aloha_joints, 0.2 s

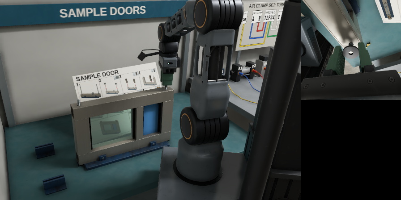R joints 67 -6 122 0 64 -81, 188 -298 1049, 0 0 -100, 24 -97 0, 30. Torso joints 473. Base. Camera 151 709 1453, 9 -89 -44, -99 -11 3
[1.167, -0.099, 2.125, 0.004, 1.115, -1.413, 0.32, 0.473, 0.000, 0.000, 0.000]

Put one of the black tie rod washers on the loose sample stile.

[1.167, -0.094, 2.135, 0.004, 1.098, -1.414, 0.17, 0.473, 0.000, 0.000, 0.000]
